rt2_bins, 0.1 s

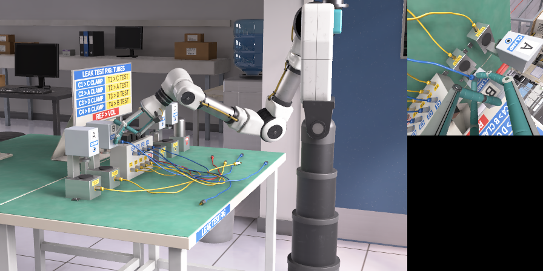R 666 -84 165, 73 7 -68, 68 6 73, 37, tips 0 53 154, 14 0 200, -7 1 199. Base. Camera -22 1854 562, 19 -96 -18, -98 -20 0

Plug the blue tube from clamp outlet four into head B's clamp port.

0 126 128 128 128 128 128 206 128 128 128 128 128 128 128 128 128 128 128 128
